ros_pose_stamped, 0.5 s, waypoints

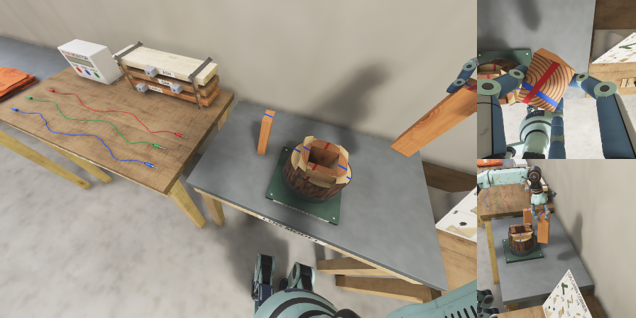R 457 -210 1196, 13 -12 -98, -65 -76 1, 49, tips 0 -50 149, 21 11 148, -20 14 149. Base. Camera 47 226 1417, 54 12 -83, 22 -97 0
pose: {position: {x: 0.4568, y: -0.2102, z: 1.1956}, orientation: {x: 0.933, y: -0.348, z: 0.081, w: 0.034}}
gripper: {position: 0.0495}
thumb: {thumb_x: 0.0000, thumb_y: -0.0504, thumb_z: 0.1491}
index: {index_x: 0.0214, index_y: 0.0107, index_z: 0.1477}
middle: {middle_x: -0.0197, middle_y: 0.0137, middle_z: 0.1489}
base: {forward: 0.0000, left: 0.0000, turn_left: 0.000}

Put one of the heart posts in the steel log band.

pose: {position: {x: 0.4566, y: -0.1894, z: 1.2054}, orientation: {x: 0.983, y: -0.165, z: 0.084, w: 0.018}}
gripper: {position: 0.0342}
thumb: {thumb_x: 0.0000, thumb_y: -0.0374, thumb_z: 0.1481}
index: {index_x: 0.0224, index_y: 0.0033, index_z: 0.1464}
middle: {middle_x: -0.0187, middle_y: 0.0075, middle_z: 0.1474}
